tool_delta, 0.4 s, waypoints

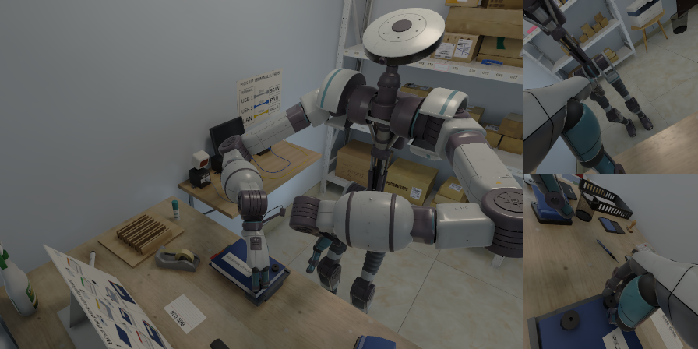R 3 836 713, 0 100 1, 3 1 -100, 16, tips 13 41 151, 35 77 154, 8 77 154. L 216 757 749, 0 100 1, -65 1 -76, 119, tips 21 38 137, 30 -152 137, 6 -153 139. Base. Camera 916, 1 52 85, 100 -1 0

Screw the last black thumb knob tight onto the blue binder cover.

R498492466500500492524t507488501i499511500m501512500 L500500500t500500499i500499500m500499500 B500500500
